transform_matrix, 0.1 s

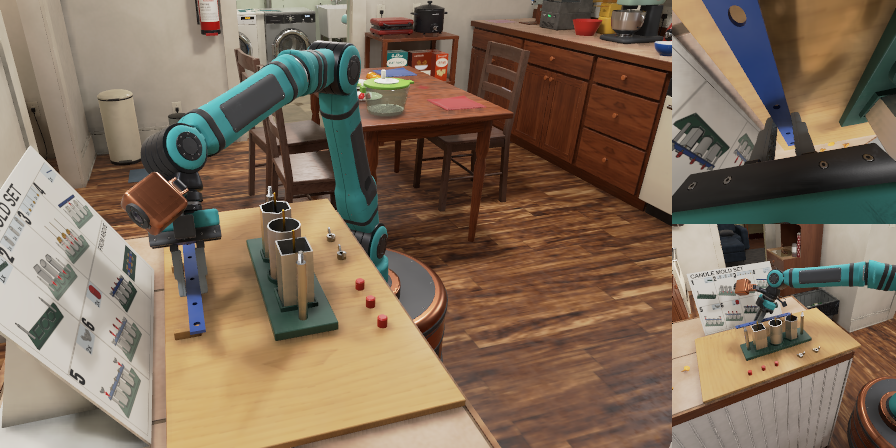R 819 -325 57, 52 15 -84, -27 96 0, 22. Base. Camera 1549 -106 537, -89 1 -45, 2 100 -1
matrix: -0.808 -0.269 0.524 0.819 -0.224 0.963 0.148 -0.325 -0.545 0.002 -0.839 0.057; gripper: 0.022
base: 0.000 0.000 0.000

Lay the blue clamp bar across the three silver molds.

matrix: -0.808 -0.269 0.523 0.807 -0.225 0.963 0.148 -0.281 -0.544 0.002 -0.839 0.100; gripper: 0.001
